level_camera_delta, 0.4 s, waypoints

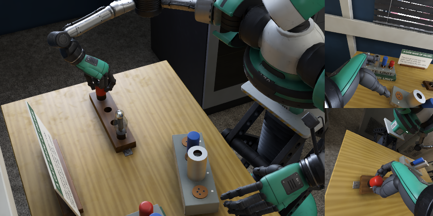R -205 1004 1158, 0 100 1, 100 0 -6, 28, tips 15 24 124, 24 68 125, 6 67 125, -10 40 65, -21 40 58. L 175 820 620, -58 68 45, 68 10 73, 96, tips 15 12 123, 21 -106 124, 4 -106 125, -13 -107 122, -28 -104 102. Base. Camera 1080, 0 69 72, 100 0 0

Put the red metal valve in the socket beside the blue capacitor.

R500498500500500500484t501511497i499493498m500494497r500500496l501501497 B500500500
